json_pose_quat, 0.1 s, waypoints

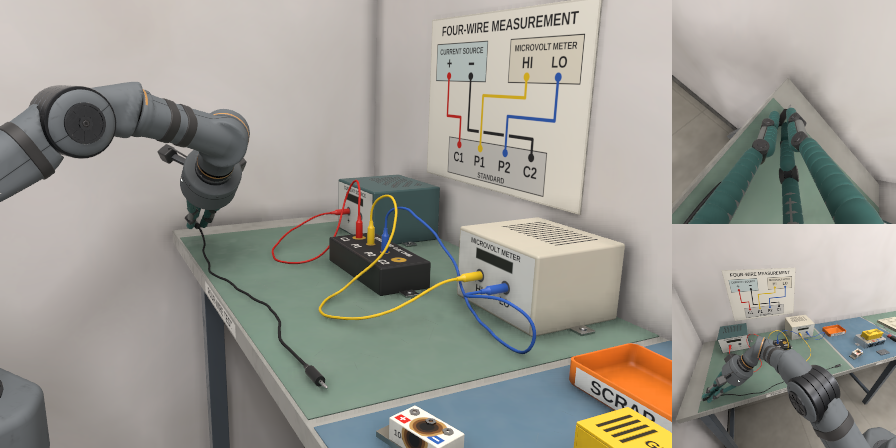R 679 225 47, 43 66 -62, 34 52 78, 14. Base. Camera -175 -633 333, 82 51 -24, 53 -85 0
{"arm": {"position": [0.679, 0.225, 0.047], "rotation": [0.121, 0.258, 0.862, 0.419], "gripper": 0.014}, "base": [0.000, 0.000, 0.000]}

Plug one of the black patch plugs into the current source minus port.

{"arm": {"position": [0.680, 0.214, 0.057], "rotation": [0.120, 0.286, 0.862, 0.402], "gripper": 0.000}}
